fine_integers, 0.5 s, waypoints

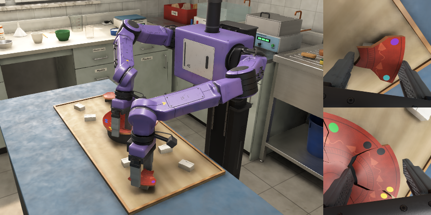R 574 75 66, 18 11 -98, 84 49 22, 88. L 651 324 50, 5 -1 -100, 85 52 4, 79. Base. Camera 1079 984 672, -54 -71 -44, -80 60 1
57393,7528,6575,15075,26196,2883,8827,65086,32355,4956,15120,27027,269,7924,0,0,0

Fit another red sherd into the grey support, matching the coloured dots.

56135,6674,6606,15071,26203,2887,8827,65022,32398,8384,15108,27030,274,7316,0,0,-5
